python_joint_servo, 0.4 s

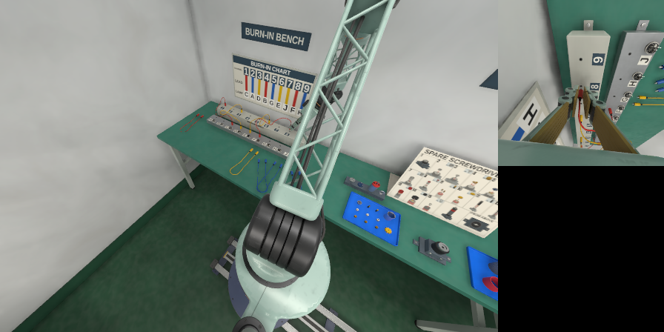R joints 82 51 102 57 32 -125, 299 -799 928, 46 -6 -89, 12 99 0, 12. Torso joints 224. Base. Camera 23 147 1648, 36 -52 -78, -82 -57 0
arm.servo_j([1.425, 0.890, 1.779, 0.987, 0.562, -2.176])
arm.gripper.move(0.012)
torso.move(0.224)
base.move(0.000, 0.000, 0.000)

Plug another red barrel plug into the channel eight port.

arm.servo_j([1.426, 0.899, 1.791, 1.043, 0.540, -2.243])
arm.gripper.move(0.000)
